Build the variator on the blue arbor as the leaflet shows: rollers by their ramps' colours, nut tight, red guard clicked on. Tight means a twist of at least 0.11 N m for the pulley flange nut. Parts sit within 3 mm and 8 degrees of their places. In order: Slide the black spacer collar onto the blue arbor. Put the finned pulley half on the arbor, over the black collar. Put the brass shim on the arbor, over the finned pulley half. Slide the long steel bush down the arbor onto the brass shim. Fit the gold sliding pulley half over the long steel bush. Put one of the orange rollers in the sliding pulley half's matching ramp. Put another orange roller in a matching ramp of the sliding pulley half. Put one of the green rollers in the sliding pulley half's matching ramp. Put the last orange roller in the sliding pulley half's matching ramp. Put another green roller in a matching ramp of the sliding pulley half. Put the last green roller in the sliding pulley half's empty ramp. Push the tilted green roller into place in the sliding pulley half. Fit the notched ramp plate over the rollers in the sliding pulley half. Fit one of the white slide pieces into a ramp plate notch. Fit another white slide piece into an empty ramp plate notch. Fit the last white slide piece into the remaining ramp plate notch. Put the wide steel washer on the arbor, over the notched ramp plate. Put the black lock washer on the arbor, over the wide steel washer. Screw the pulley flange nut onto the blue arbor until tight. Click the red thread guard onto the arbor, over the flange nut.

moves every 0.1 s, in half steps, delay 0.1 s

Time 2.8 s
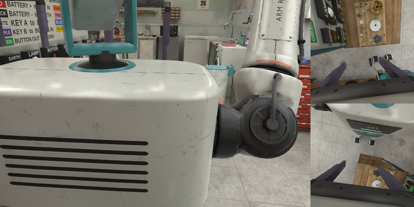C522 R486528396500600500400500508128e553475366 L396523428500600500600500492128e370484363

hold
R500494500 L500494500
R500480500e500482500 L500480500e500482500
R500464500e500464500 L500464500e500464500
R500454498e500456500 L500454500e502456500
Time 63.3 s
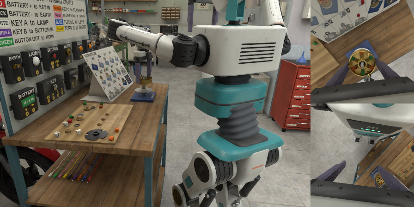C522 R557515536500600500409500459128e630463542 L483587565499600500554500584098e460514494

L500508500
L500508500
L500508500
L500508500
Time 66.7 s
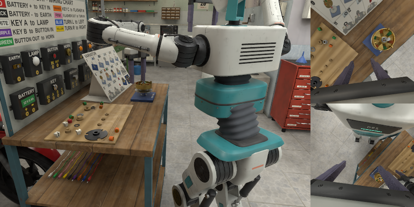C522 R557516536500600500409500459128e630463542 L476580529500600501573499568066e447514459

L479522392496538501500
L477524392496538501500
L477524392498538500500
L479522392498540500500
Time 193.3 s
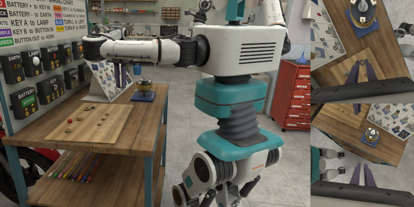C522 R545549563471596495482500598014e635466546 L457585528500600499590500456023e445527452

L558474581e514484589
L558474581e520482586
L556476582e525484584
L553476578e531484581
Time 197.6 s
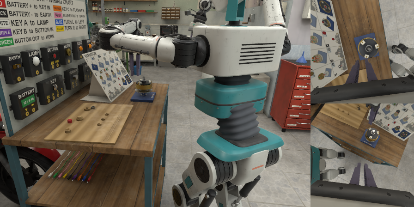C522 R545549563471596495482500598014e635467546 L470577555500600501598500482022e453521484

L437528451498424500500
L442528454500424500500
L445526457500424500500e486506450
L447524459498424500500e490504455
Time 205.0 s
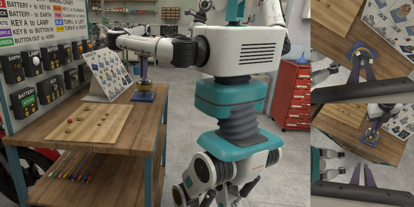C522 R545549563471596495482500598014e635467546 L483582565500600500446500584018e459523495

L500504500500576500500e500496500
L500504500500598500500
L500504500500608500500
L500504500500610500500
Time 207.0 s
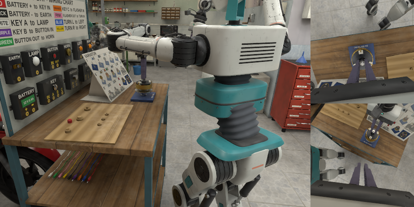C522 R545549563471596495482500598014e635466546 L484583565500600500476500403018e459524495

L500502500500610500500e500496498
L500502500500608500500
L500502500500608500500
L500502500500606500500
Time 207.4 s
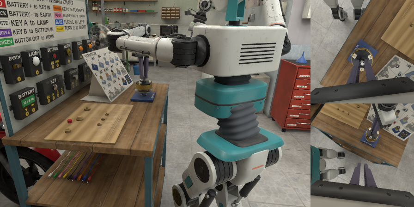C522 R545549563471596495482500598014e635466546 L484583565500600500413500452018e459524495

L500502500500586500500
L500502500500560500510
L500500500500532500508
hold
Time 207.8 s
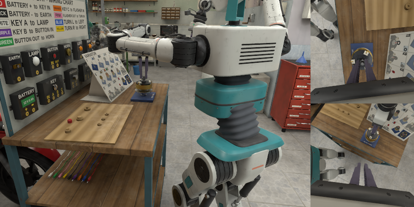C522 R545549563471596495482500598014e635466546 L483583565500600500400500507018e459526495

hold
hold
hold
L500500500500496500500
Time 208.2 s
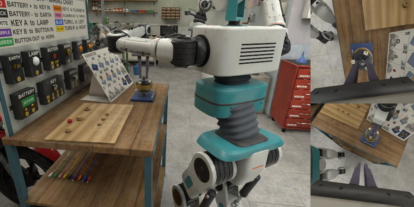C522 R545549563471596495482500598014e635466546 L484583565500600500400500508026e459526495

L500500500500478500500e500496500
L500500500500456500500
L498500500500430500500
L498502500500406500500e500496500
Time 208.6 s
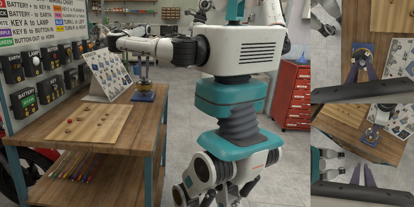C522 R545549563471596495482500598014e635466546 L484583565500600500401500484026e459525495

L500500500500396500500
L500498500500394500500
L500500500500392500500
L500502500500392500500e500494500
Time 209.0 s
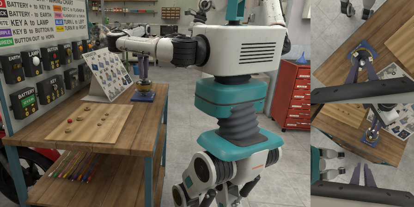C522 R545549563471596495482500598014e635466546 L483583565500600500441500419026e459525495

L500500500500394500500
L500498500500394500500
L500500500500394500500
L500500500500394500500e500496500
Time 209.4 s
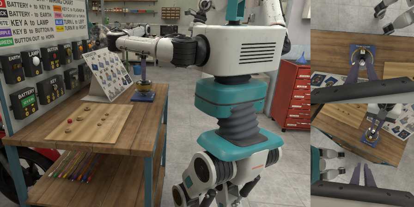C522 R545549563471596495482500598014e635466546 L483583565500600500518500402026e458525495

L500500500500392500500
L500500500500392500500
L500500500498394500500
L500500500500394500500e500496500
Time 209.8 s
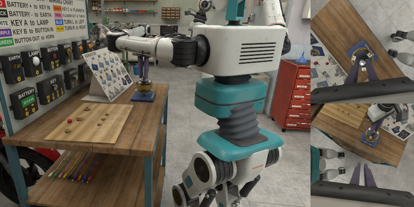C522 R545549563471596495482500598014e635466546 L483583565500600500584500446026e458525494

L500500500500392500500
L500500500500392500500
L500500500500394500500e500498498
L500500500500394500500
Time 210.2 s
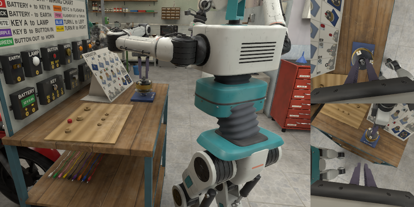C522 R545549563471596495482500598014e634466546 L483583565500600500597500524026e458524495

L500500500500394498500e500494498
L502500500500394498500
L500500500500392500500
L500500500500392500500
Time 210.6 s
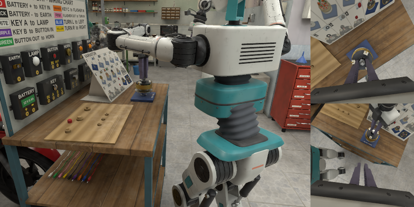C522 R545549563471596495482500598014e635466546 L483583565500600500550500587026e458523495

L500500500500394500500e500494498
L500500500500398500500
L500500500500418500500
L500500500500444500500
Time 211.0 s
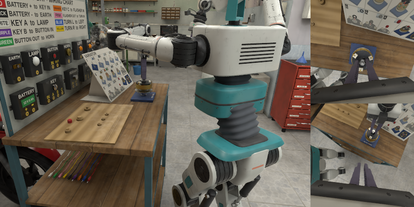C522 R545549563471596495482500598014e635466546 L483583565500600500475500597026e459523495

L500500500500470500500
hold
hold
L500500500500502500483
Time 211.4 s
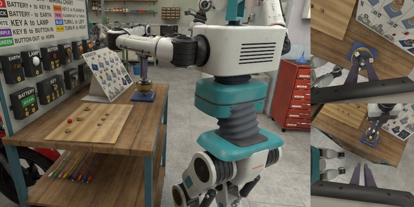C522 R545549563471596495482500598014e635466546 L483583565500600500456500590026e459523495

hold
hold
hold
hold
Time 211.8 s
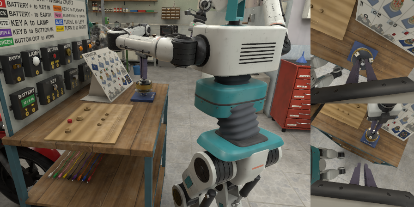C522 R545549563471596495482500598014e635466546 L483583565500600500457500590019e459523495

hold
L500500500500502500500
L500500500500520500500
L500500500500544500500
L500500500500572500500
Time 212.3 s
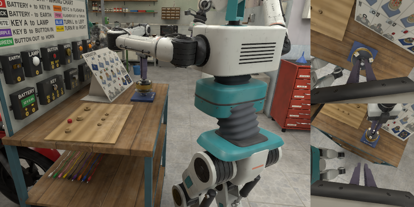C522 R545549563471596495482500598014e635466546 L483583565500600500463500593018e459523495

L500500500500594500500e500494498
L500500500500604500500
L500500500500606500500
L500500500500606500500
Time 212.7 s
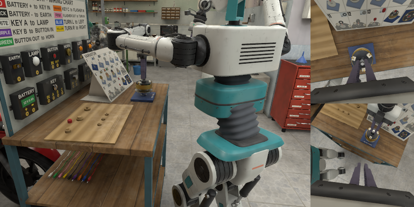C522 R545549563471596495482500598014e635466546 L483583565500600500537500593018e459523495

L500500500500606500500
L500500500500608500500e500498500
L500500500500608500500
L500500500500606500500
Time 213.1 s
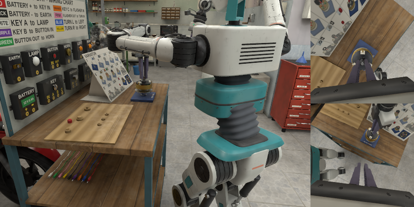C522 R545549563471596495482500598014e635466546 L483583565500600500588500547018e459524495

L500500500500606500500
L500500500500608500500e500498500
L500500500500608500500
L500500500500606500500
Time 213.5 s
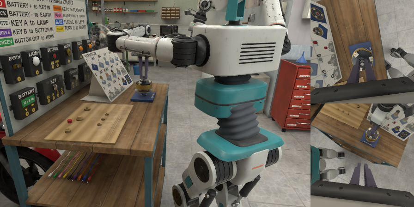C522 R545549563471596495482500598014e635466546 L483583565500600500595500468018e458524495

L500500500500606500500
L500500500500608500500e500496498
L500500500500608500500
L500500500500606500500
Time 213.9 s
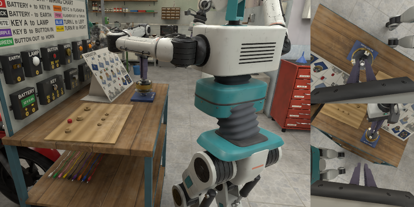C522 R545549563471596495482500598014e635466546 L484583565500600500542500409018e458524495

L500500500500606500500
L500500500500608500500e500500500
L500500500500608500500
L500500500500606500500
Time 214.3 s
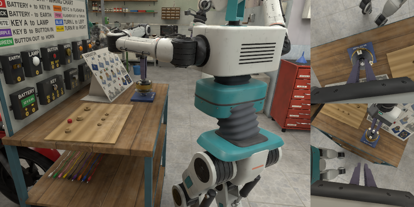C522 R545548563471596495482500598014e635466546 L484583565500600500453500411018e458525495

L500500500500606500500e500496500
L500500500500606500500
L500500500500602500500
L500500500500582500500
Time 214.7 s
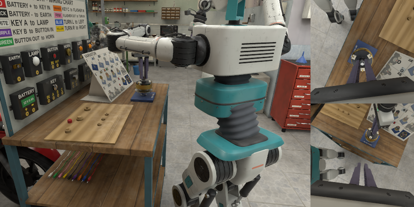C522 R545549563471596495482500598014e635466546 L483583565500600500407500463018e458525495

L500500500500558500510
L500500500500530500508
hold
hold
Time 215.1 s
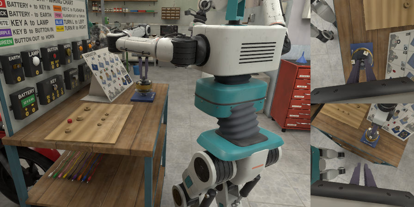C522 R545549563471596495482500598014e635466546 L483583565500600500400500507018e458526495

L500500500500500500500
hold
L500500500500496500500
L500500500500480500500
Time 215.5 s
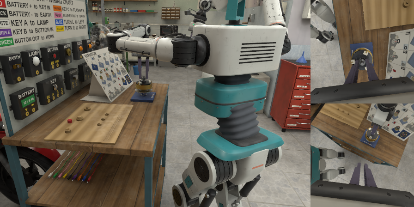C522 R545549563471596495482500598014e635466546 L483583565500600500400500508026e458526495

L500500500500458500500
L500500500500428500500e500494498
L500500500500406500500
L500500500500396500500
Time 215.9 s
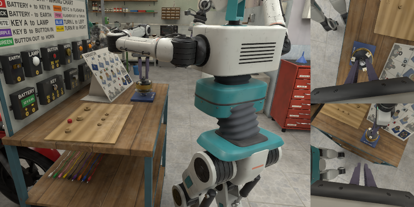C522 R545549563471596495482500598014e635466546 L483583565500600500406500467026e458525495

L500500500500394500500
L500500500500392500500e500494500
L500500500500392500500
L500500500500394500500
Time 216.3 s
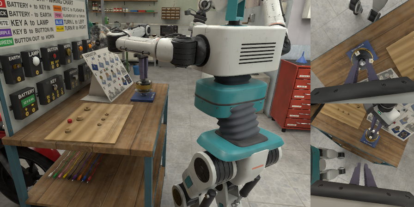C522 R545548563471596495482500598014e635466546 L484583565500600500459500409026e458525495

L500500500500394500500
L498500500500392500500e500496500
L500500500500392500500
L500500500500394500500
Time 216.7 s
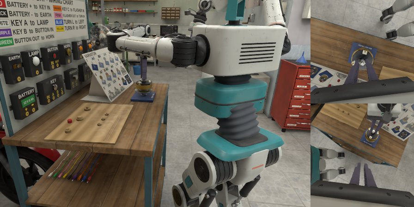C522 R545549563471596495482500598014e635466546 L483583565500600500538500408026e458525495

L500500500500394500500e500496498
L500500500500394500500
L500500500500394498500
L500500500500392498500
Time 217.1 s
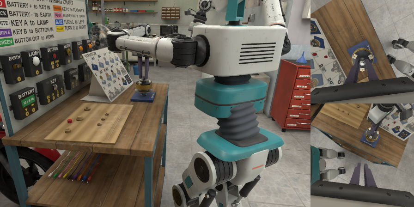C522 R545549563471596495482500598014e635466546 L483583565500600501593501463026e458524494

L500500498498392500500e500496498
L500500500498394500500
L500500500500394500500
L500500500500394500500e499494496
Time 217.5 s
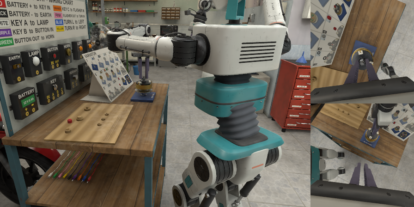C522 R545549563471596495482500598014e634466546 L483583565500600500590500543026e459524495

L500500500500392500500
L500498500500392500500
L500500500500394500500
L500502500500394500500e500494498
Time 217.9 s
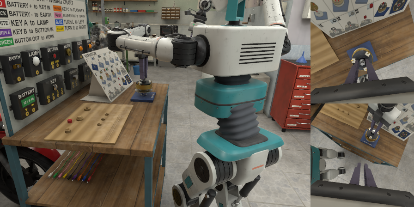C522 R545549563471596495482500598014e635466546 L483583565500600500531500595026e459524495

L500502500500398500500
L500498500502418500500
L500500500502444500500
L500500500500470500500
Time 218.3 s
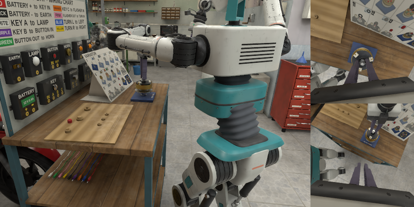C522 R545549563471596495482500598014e635466546 L483583565500600500461500592026e458523494

hold
hold
hold
L500500500500500500483
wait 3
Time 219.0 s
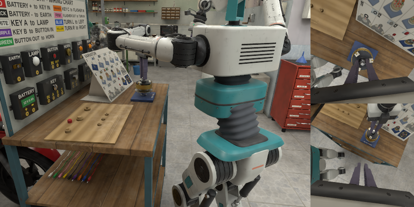C522 R545549563471596495482500598014e635466546 L483583565500600500457500590026e458523495

hold
hold
L500500500500512500500
L500500500500532500500
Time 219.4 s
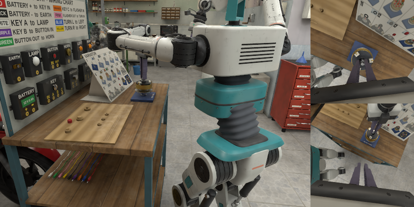C522 R545549563471596495482500598014e635466546 L483583565500600500457500590018e459523495

L500500500500558500500
L500500500500584500500
L500500500500600500500e500498500
L500500500500606500500
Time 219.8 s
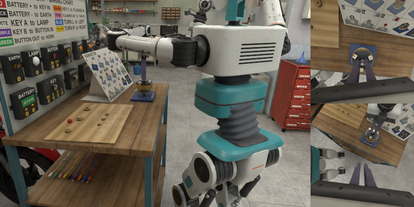C522 R545549563471596495482500598014e635466546 L483583565500600500497500600018e458524495

L500500500500606500500
L500500500500606500500
L500500500500608500500e500498500
L500500500500608500500
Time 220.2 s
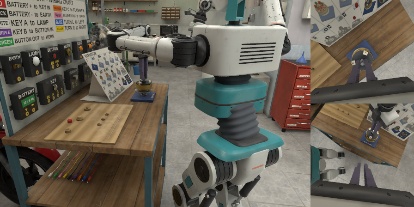C522 R545549563471596495482500598014e635466546 L483583565500600500570500571018e458524495

L500500500500606500500
L500500500500606500500
L500500500500608500500e500494498
L500500500500608500500
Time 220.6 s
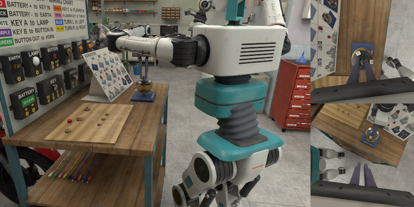C522 R545549563471596495482500598014e635466546 L483583565500600500600500498018e458525495

L500500498500606500500
L500500498500606500500
L500500500500606500500
L500500500500606500500e500496498
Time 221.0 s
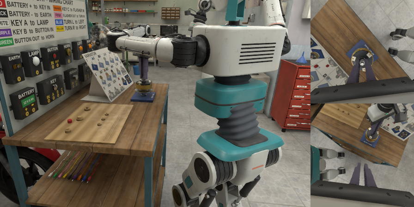C522 R545549563471596495482500598014e635466546 L484583565500600500567500426018e458525495

L500500500500608500500
L500500500500608500500
L500500500500606500500
L500500500500606500500
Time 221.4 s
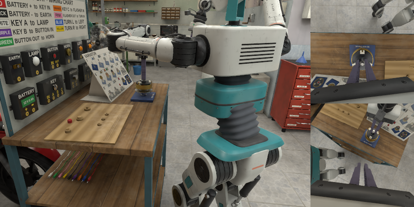C522 R545549563471596495482500598014e635466546 L484583565500600500493500400018e458525495

L500500500500608500500e500494498
L500500500500608500500
L500500500500606500500
L500500500500606500500
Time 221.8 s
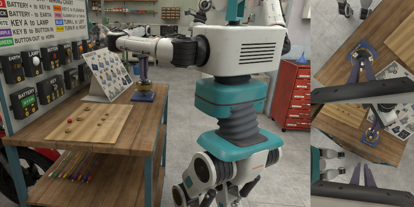C522 R545549563471596495482500598014e635466546 L484583565500600500422500437018e459525495

L500500500500594500500
L500500500500570500500
L500500500500542500510e500496500
L500500500500518500508
